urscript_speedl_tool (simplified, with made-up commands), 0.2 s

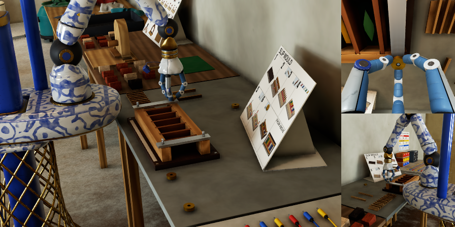R -39 688 1902, -1 100 -1, 25 1 97, 22, tips 0 -20 146, 18 8 145, -16 10 145. Base. Camera 1638, -2 37 93, 100 7 0

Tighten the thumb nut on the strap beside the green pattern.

speedl(in_tool([0.000, 0.000, 0.000, -0.02, 0.02, 2.13]), a=5)
rq_move(241)
set_thumb([0.000, 0.000, 0.000])
set_index([0.000, 0.000, 0.000])
set_middle([0.000, 0.000, 0.000])
set_base([0.000, 0.000, 0.00])
